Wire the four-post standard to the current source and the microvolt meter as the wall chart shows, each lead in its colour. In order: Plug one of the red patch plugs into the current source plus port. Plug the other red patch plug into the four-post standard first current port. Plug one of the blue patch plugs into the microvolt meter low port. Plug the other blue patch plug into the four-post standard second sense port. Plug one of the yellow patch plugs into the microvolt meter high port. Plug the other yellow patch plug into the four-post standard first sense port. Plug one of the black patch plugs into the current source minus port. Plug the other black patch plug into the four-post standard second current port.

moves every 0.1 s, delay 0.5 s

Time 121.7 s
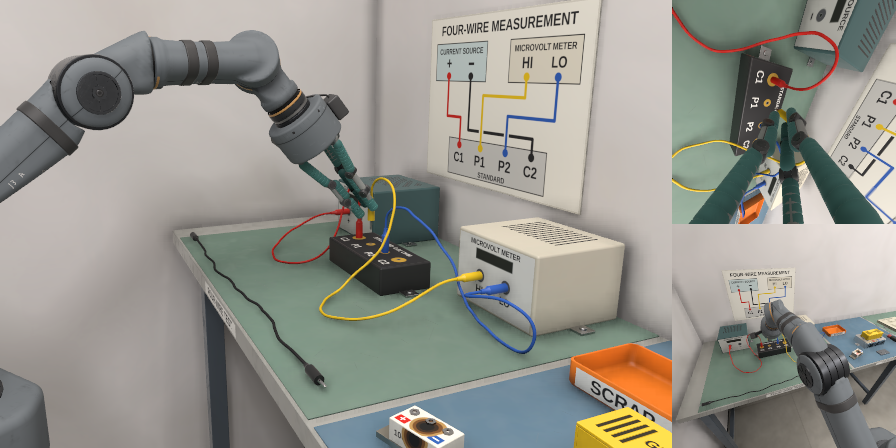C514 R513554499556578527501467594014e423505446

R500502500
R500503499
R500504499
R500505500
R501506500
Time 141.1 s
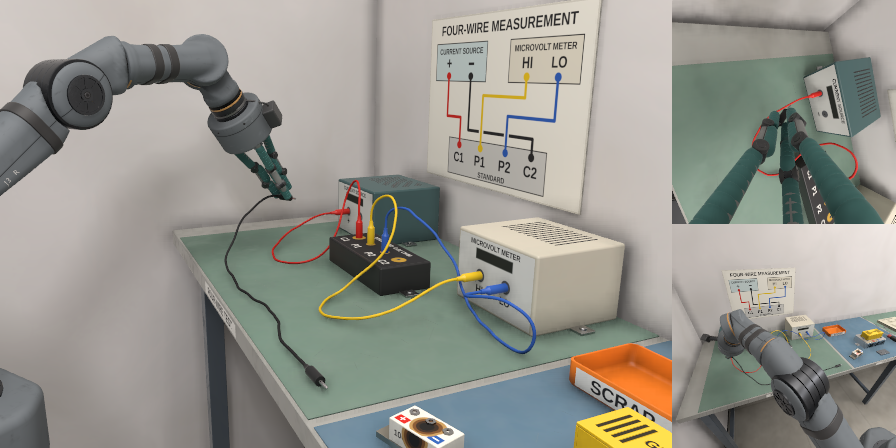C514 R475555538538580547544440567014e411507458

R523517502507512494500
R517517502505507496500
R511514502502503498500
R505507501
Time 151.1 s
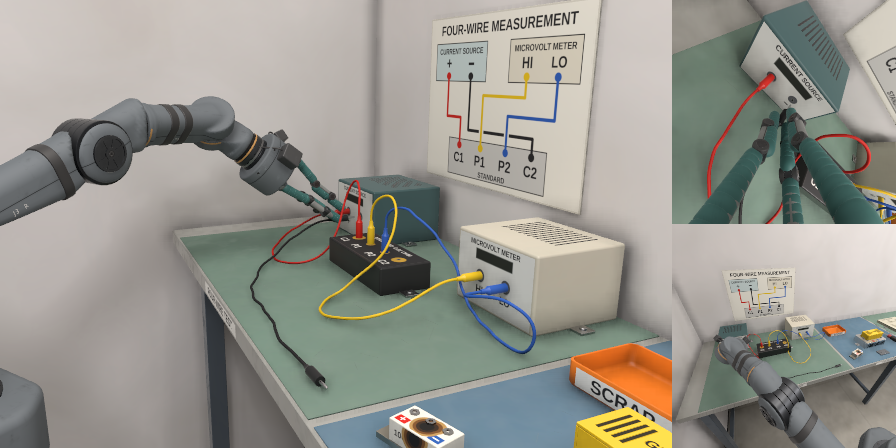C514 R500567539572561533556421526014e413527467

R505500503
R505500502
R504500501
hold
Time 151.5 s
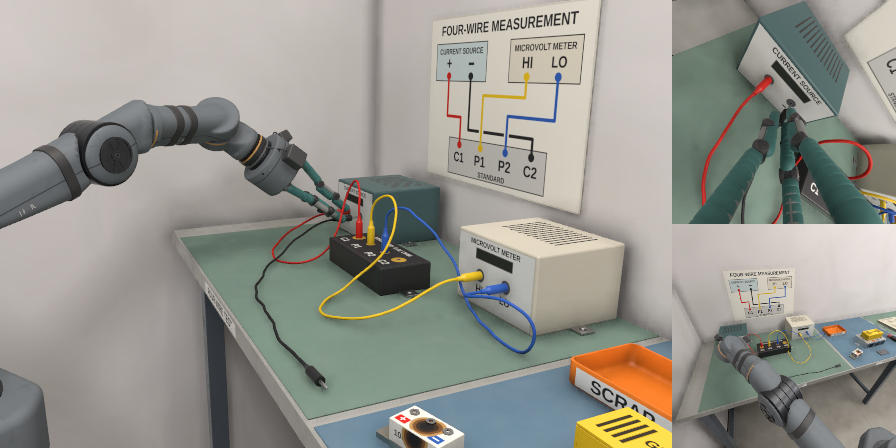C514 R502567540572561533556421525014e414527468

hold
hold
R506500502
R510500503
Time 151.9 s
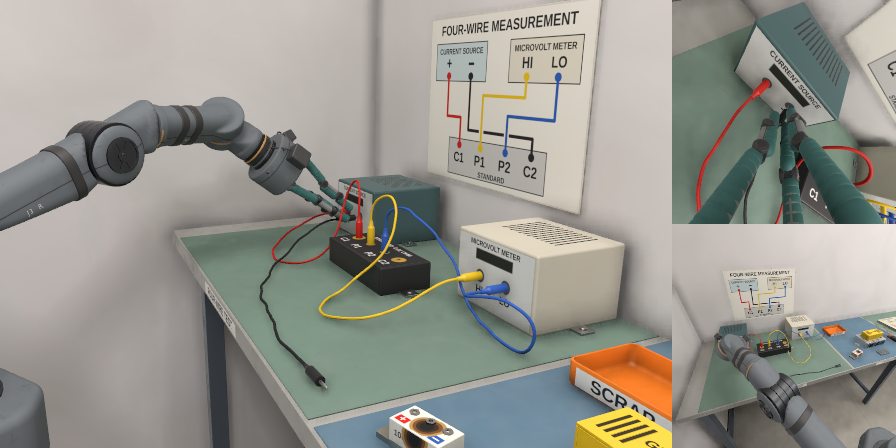C514 R504567541572562533556421526014e416528469

R513500502500500498500
R513500501
R515499500500500497500
R518499500
R520499500
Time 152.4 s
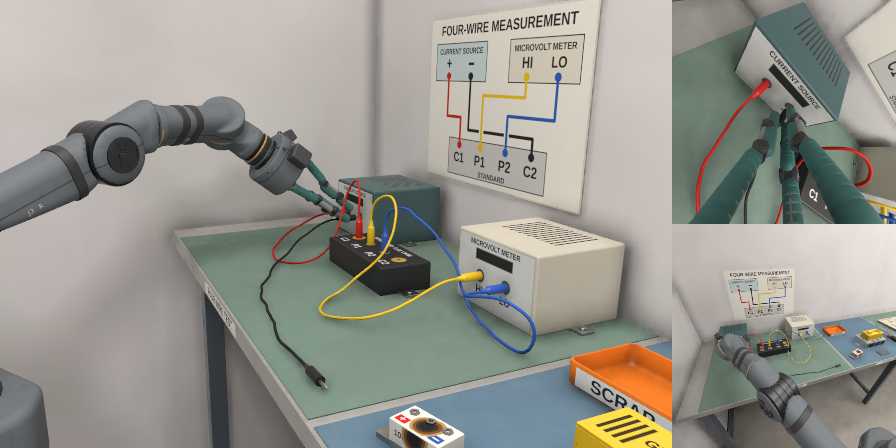C514 R504567541571562533556421526014e417528470

R519499499501501497500
hold
R518499500
R511500500501501498500
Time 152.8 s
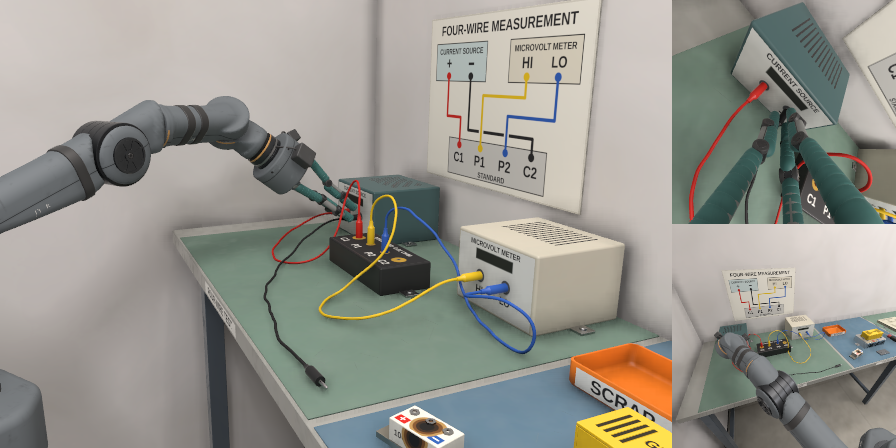C514 R506567542572562533556421527014e419528471

R504500499501501499500
R501500499
R499500499500500500500
R498500499
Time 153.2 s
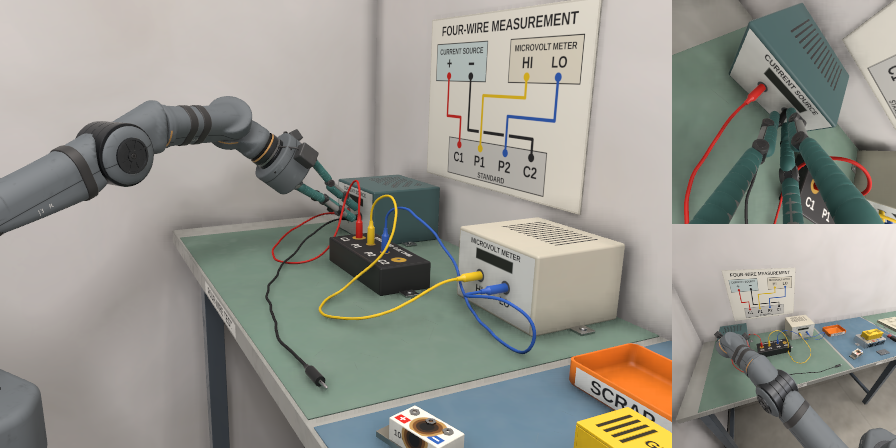C514 R507567542572562533556421527014e420528471

hold
R498500499500501500500
hold
hold
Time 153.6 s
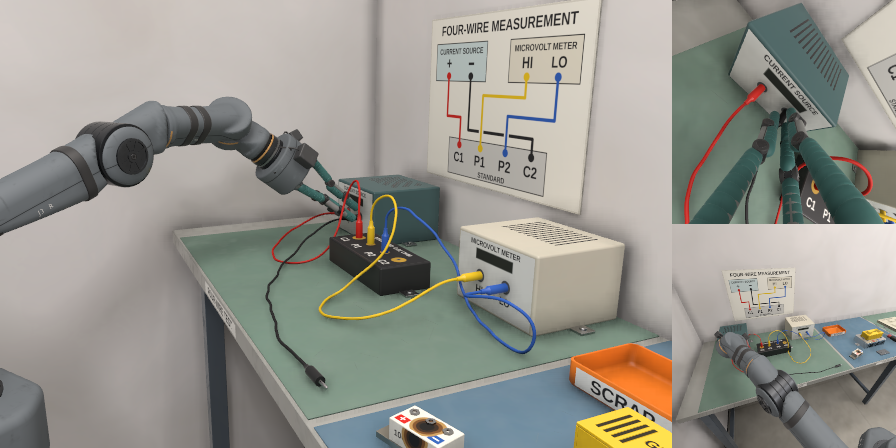C514 R507567542572561533556421526014e419528471

hold
hold
hold
hold
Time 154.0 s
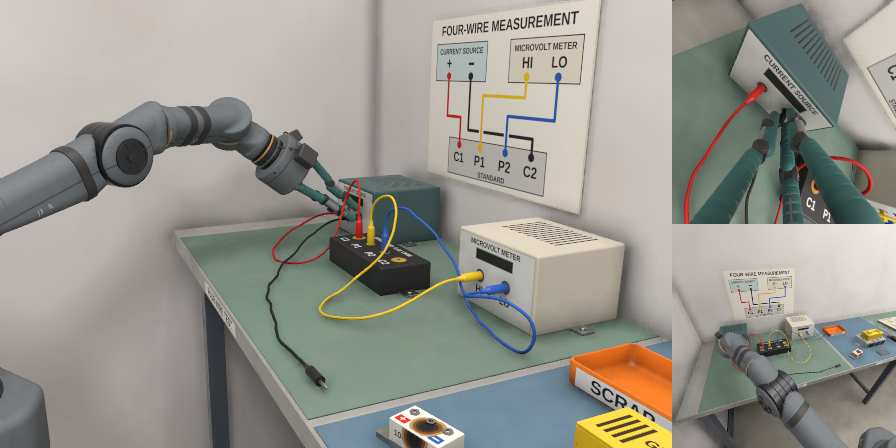C514 R507567542572561533556421526014e419528471

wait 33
R499500499500500501512
R500500500
R501500500
hold
hold
hold
hold
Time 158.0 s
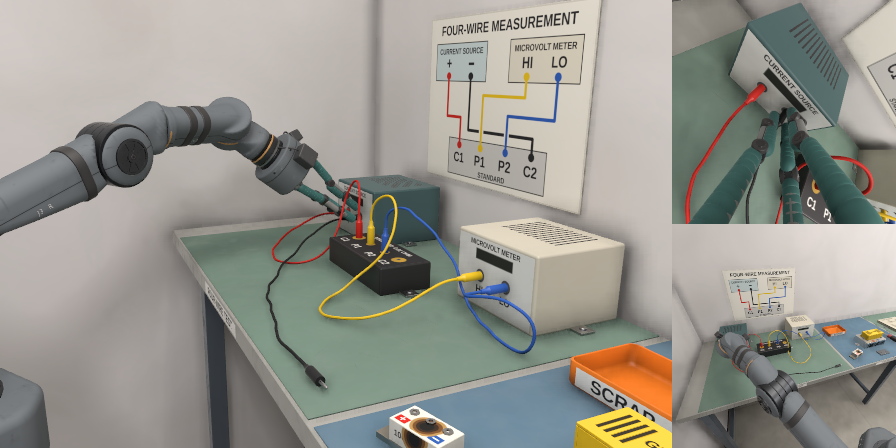C514 R507567542572562533556421525019e419528471

R497495499
R493488496
R485476490498499499500
R478467484496497499500
R475462475491494499500
R476462467487492499500
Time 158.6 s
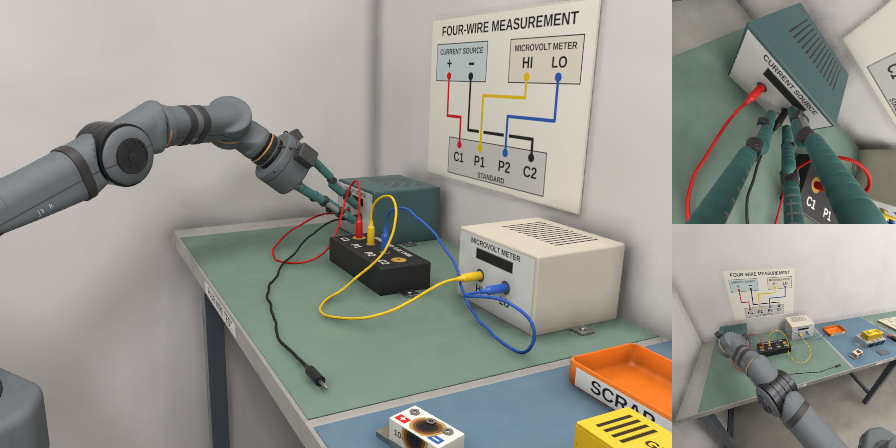C514 R507567542572562533556421525026e419528471

R481467463485490498500
R486474462484489498500
R491482463483488499500
R496488464483487499500
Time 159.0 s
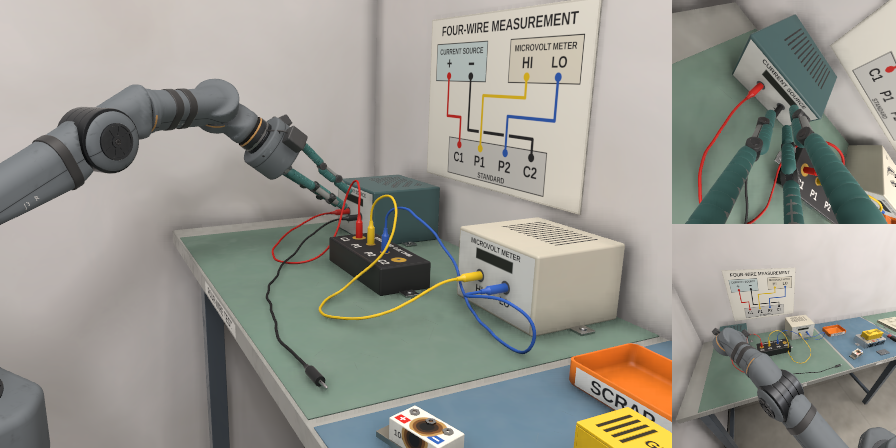C514 R501557538572562533554421529026e414521466

R502495466484487500500
R506501468484487500500
R511508471485486500500
R514513474486485500500e509499488
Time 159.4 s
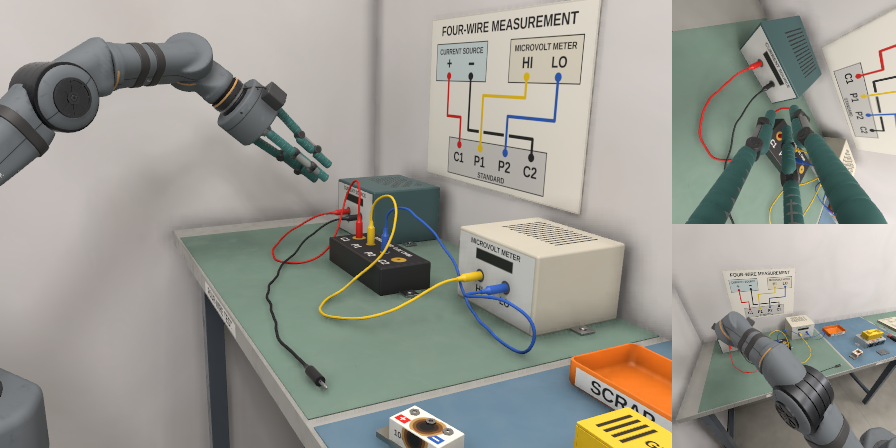C514 R492542523569566530546428552026e406505455

R519520477487485499500e514503491
R523527481487486499500
R525533487489488500500
R525533494493490500500
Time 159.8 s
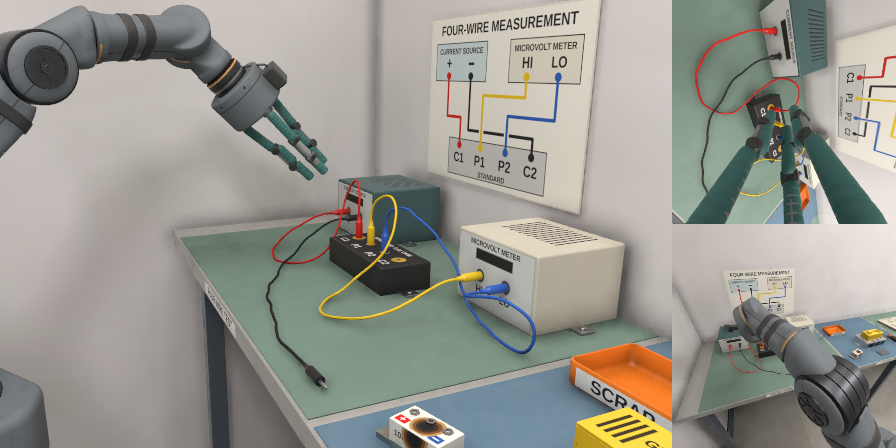C514 R493539508564572527531443576026e405497445

R518526498496494500500
R510516500498497500500
R503507502
R501502500
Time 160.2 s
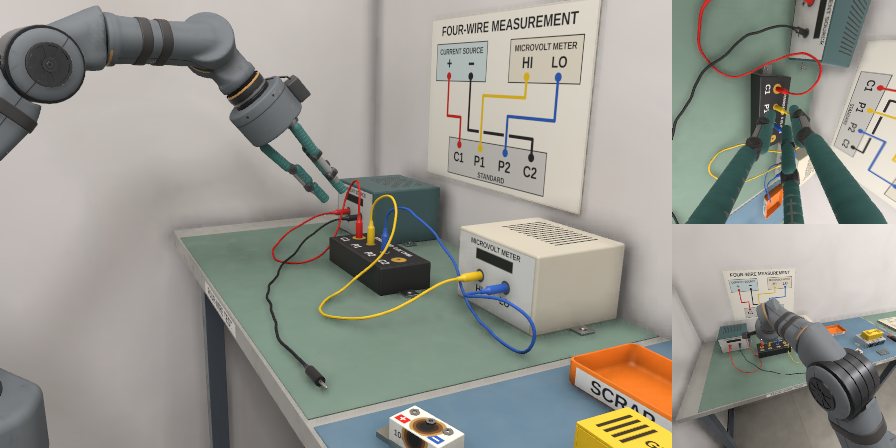C514 R500548498559576526512460591026e411497442

hold
hold
R503503501500500499500
R506506502
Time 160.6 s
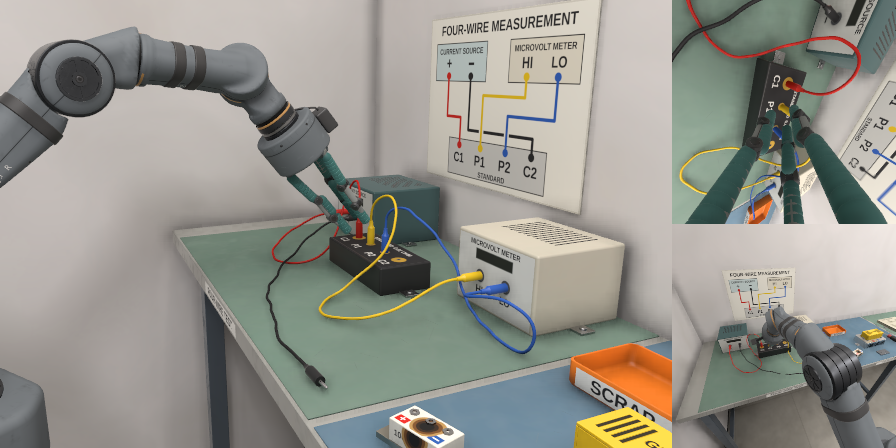C514 R508559496556579527502467594026e418501443

R507509503
R508509503
R507507503
R506505503500500500474
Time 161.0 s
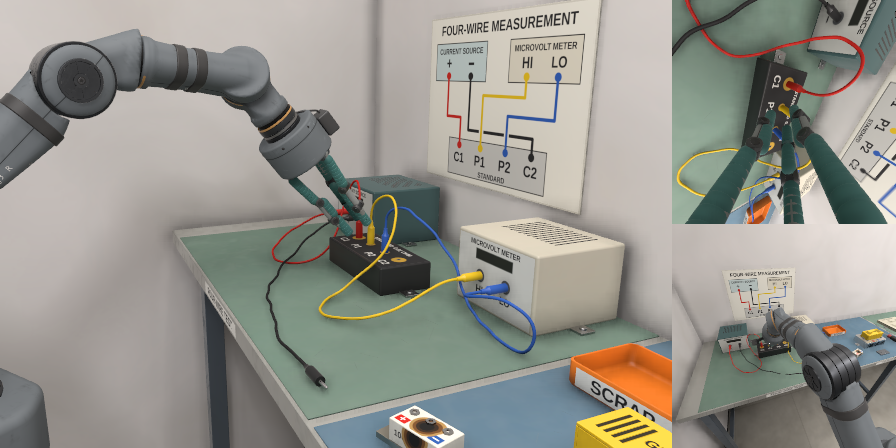C514 R509560496556579527502467594026e419501443

hold
R501502500
hold
hold
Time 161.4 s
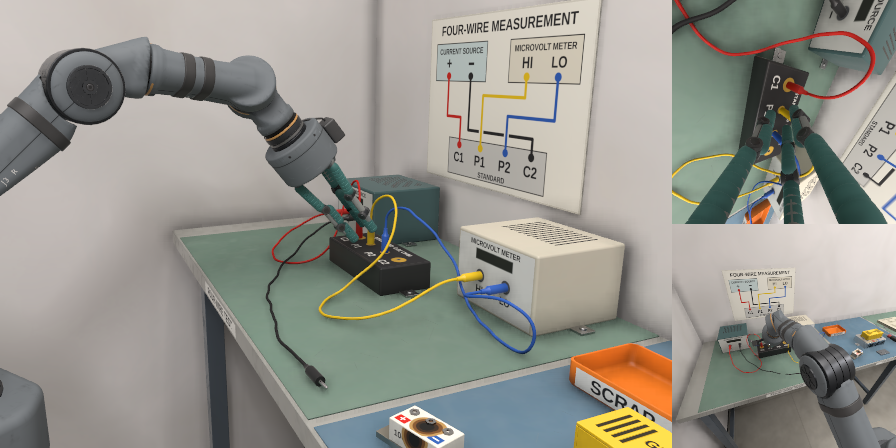C514 R512563497556578526501467594026e421504445

hold
R499505499500501501500
R499510499499501502500
R499514499499500503500
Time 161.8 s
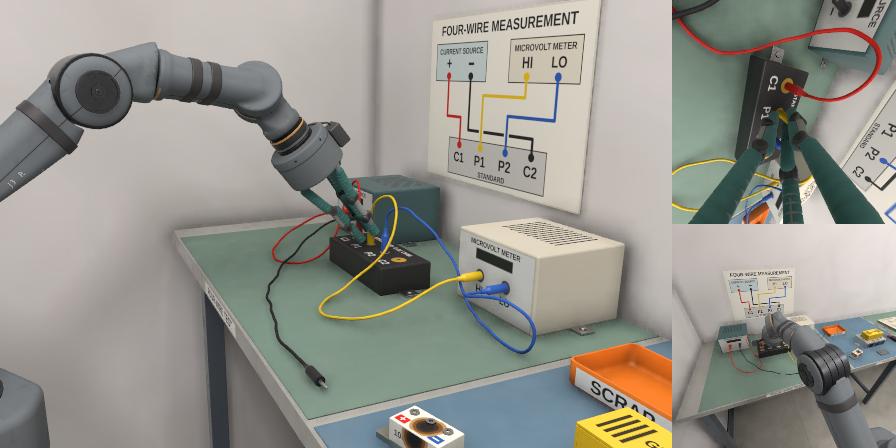C514 R513565498556578526501467594016e423505445

R499517499499500504500
R499519499498501505500
R499521499
R498522499
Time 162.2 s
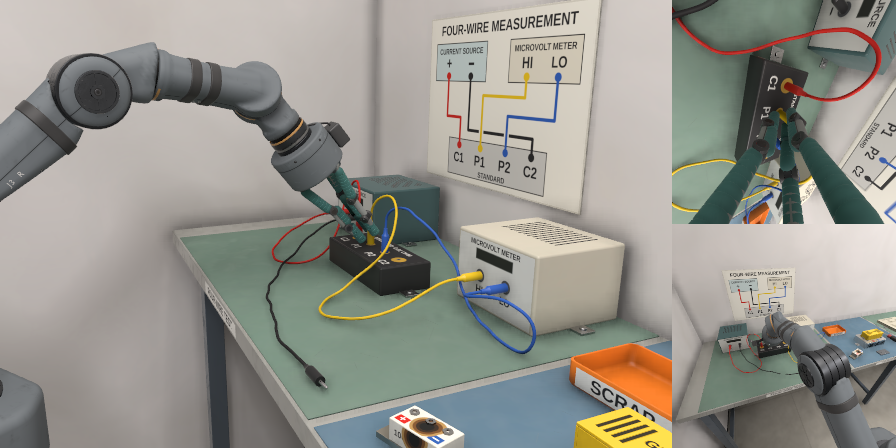C514 R513565498557578527501467594014e423505445

R498521499
R499514499498500504500
R499507499499500502500
R499503499499500501500
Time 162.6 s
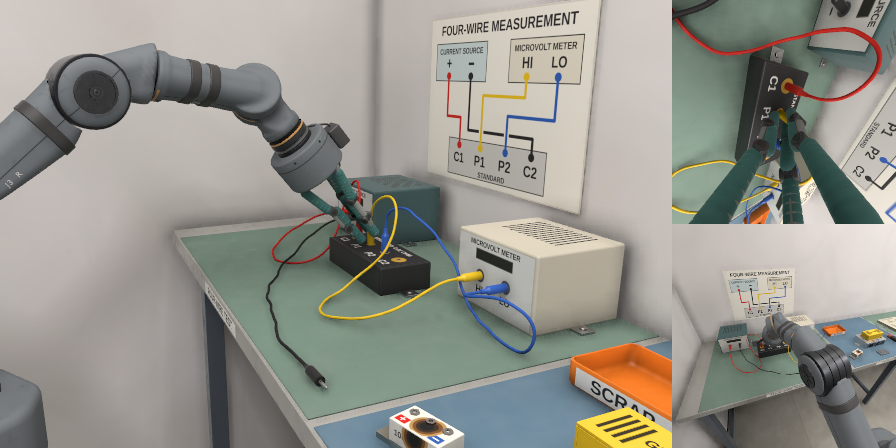C514 R513565498557578527502466594014e423505446

R500500499499500501500
R500499499
hold
hold
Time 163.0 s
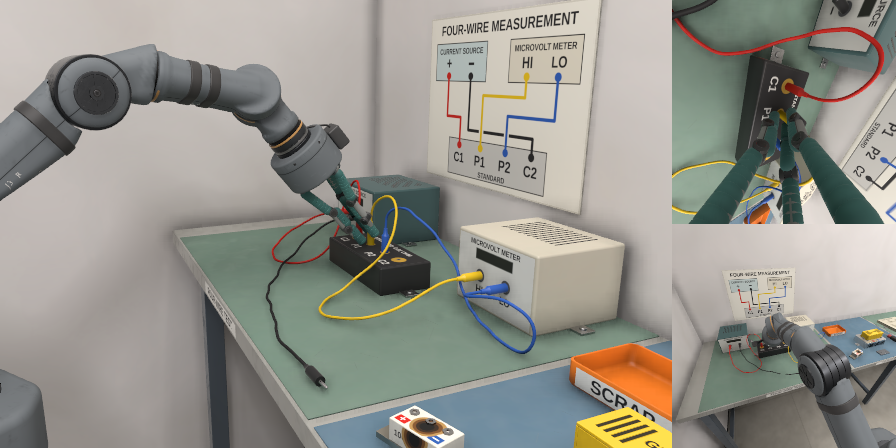C514 R513565498557578527502466594014e423505446

R500499499500500500512
R501500500
hold
hold
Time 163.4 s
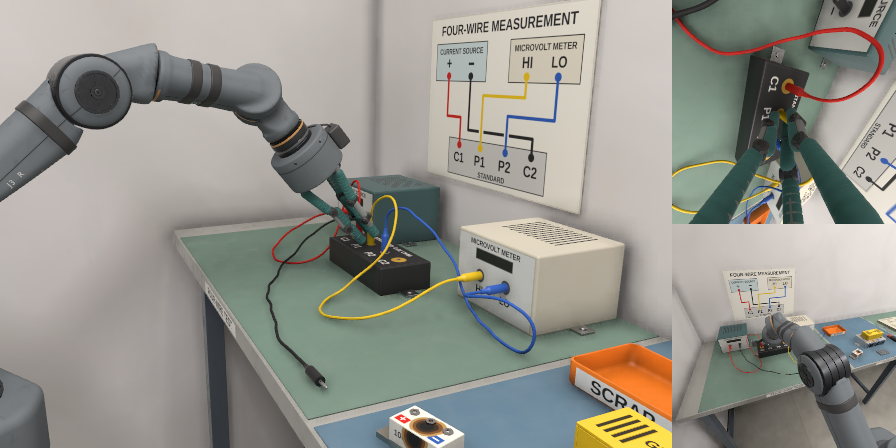C514 R513565498557578527502467594014e423505445

hold
hold
hold
hold
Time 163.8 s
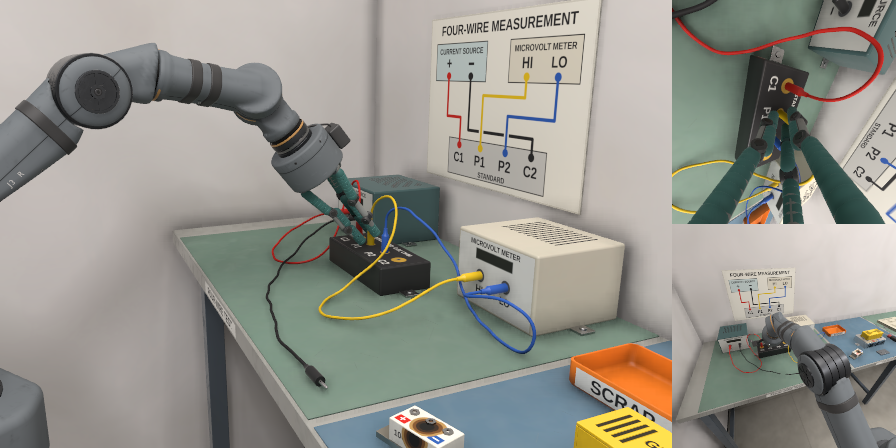C514 R514565498557578527501466594021e423505445

R497496498
R492488496
R482475492
R475467487498499500500
R473467479492496499500
R475474470485493498500
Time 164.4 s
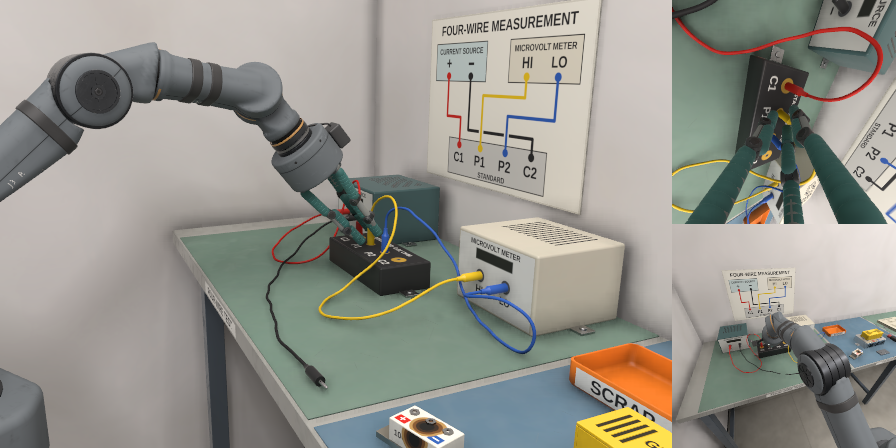C514 R513565498557578527502467594026e423505445

R481486465478489498500
R487498463474487498500
R492505462473487500500e495498498
R493506462473486501500
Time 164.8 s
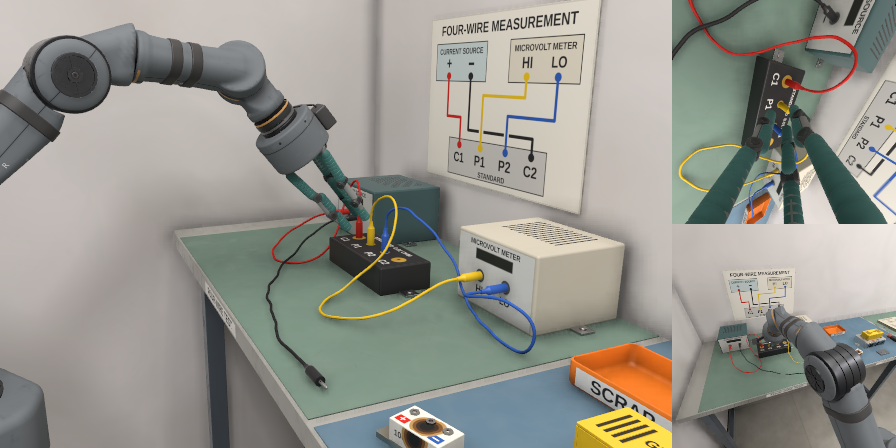C514 R506555495557578527501467595026e416499441

R494508462473486502500
R495510462473486504500
R495511461473486506500
R495511461473486506500
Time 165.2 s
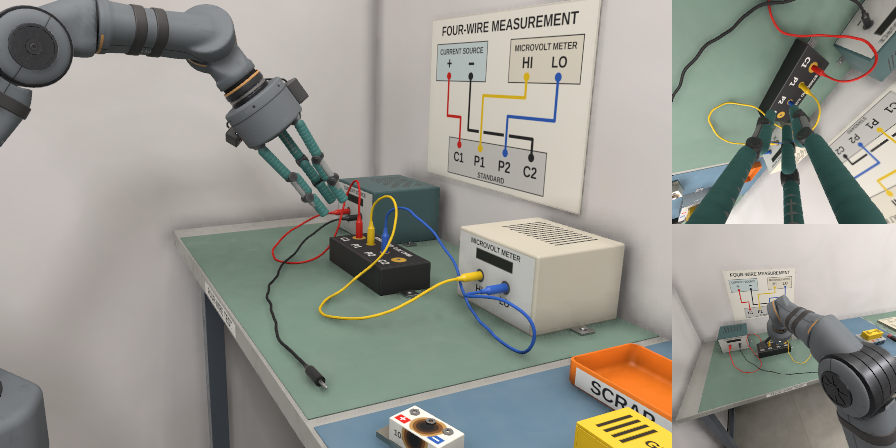C514 R498549480557582512485496599026e408492437

R496511461474486507500
R496512461475486509500
R496513461475487511500
R497513461475487512500
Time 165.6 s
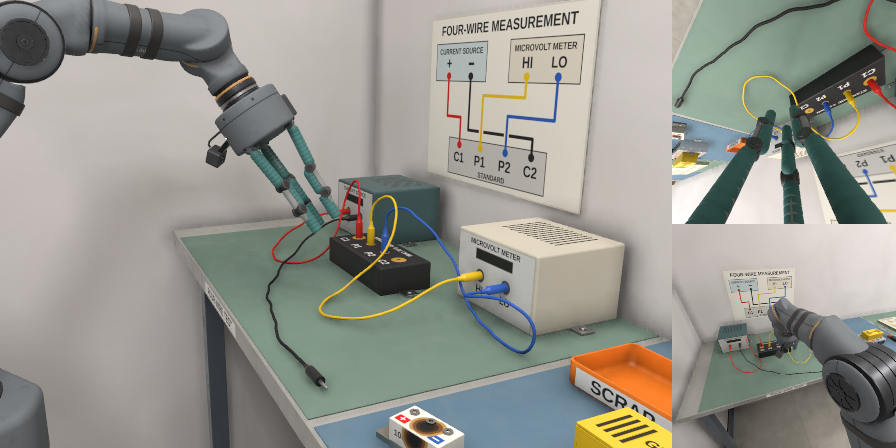C514 R495552464554584491464533587026e407491436

R497513461475487513500
R497514461476488514500
R498516461477488515500
R498517460478489516500
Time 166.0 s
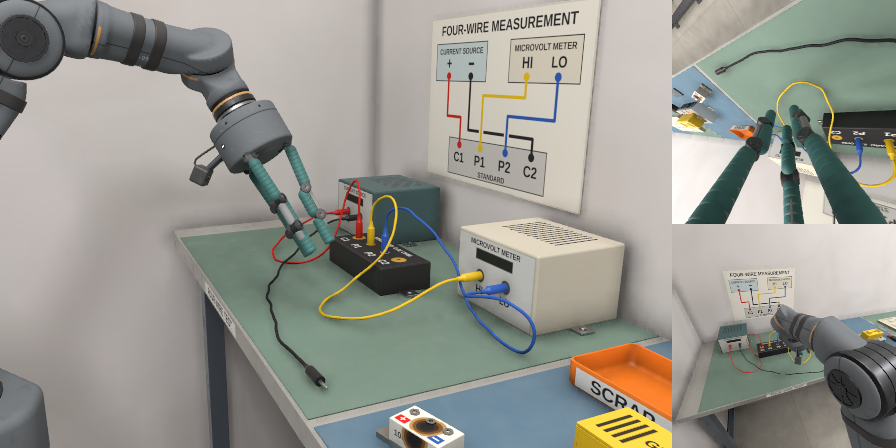C514 R493557446549582471442556559026e408490435

R499518463481491515500
R501519468485492513500e515511501
R503516477491495509500
R502512486496498504500
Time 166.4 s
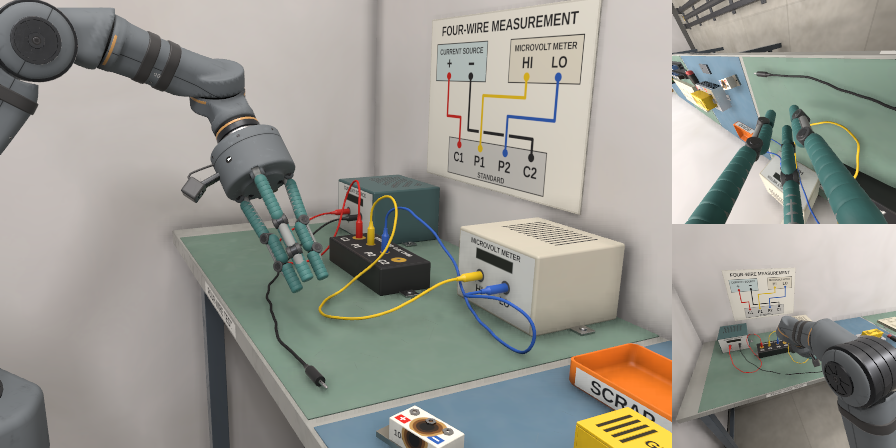C514 R491562429542576451422558523026e412491436

R502507494
hold
hold
hold
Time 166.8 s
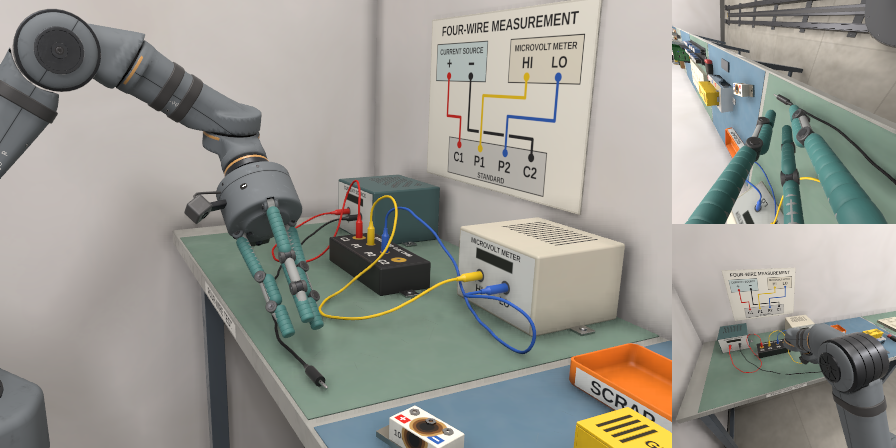C514 R491571413534568436409541495026e418494436

hold
R502502495499501500500
R505505490
R506507488500501501500
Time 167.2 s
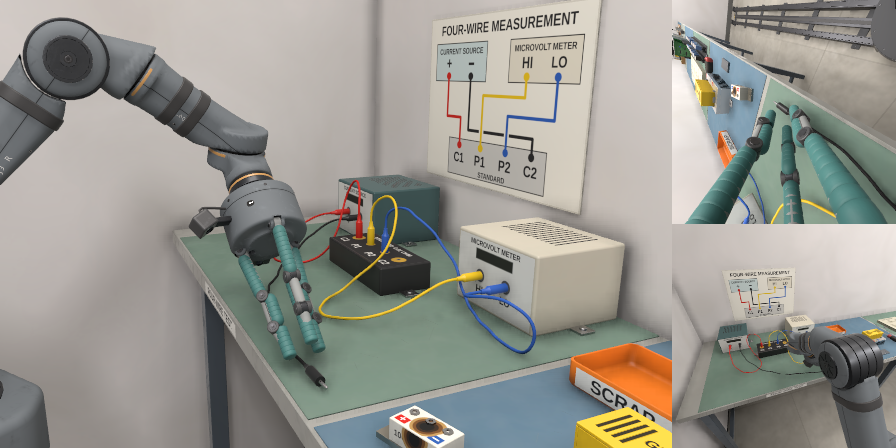C514 R492574409533567434408538492026e421495436

R504507490500501501500
R503505493
R502504496500500500495
R501504498
R501505498
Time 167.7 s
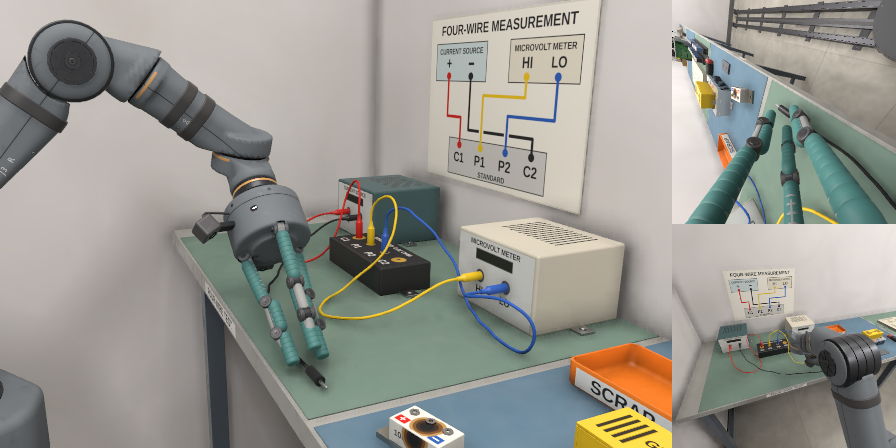C514 R493575406532567433408537493026e422496435

R503505499
R503506499500500499479
R503507499
hold
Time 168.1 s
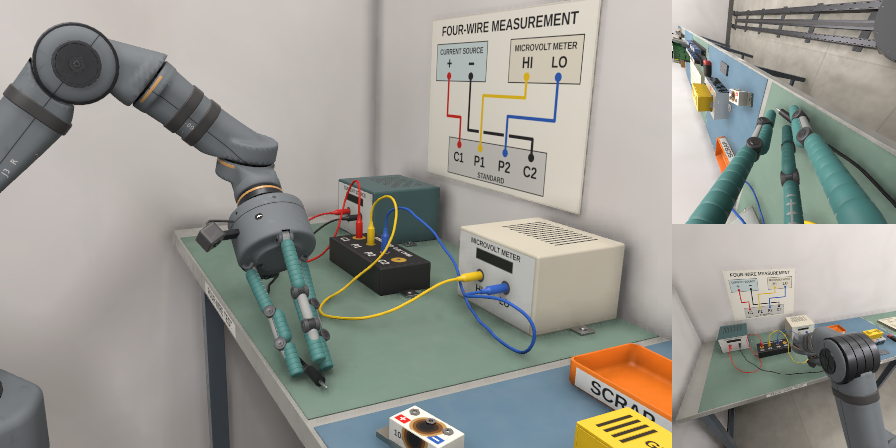C514 R494577404531567433407537493026e424497434

hold
hold
R504504499
R504502499
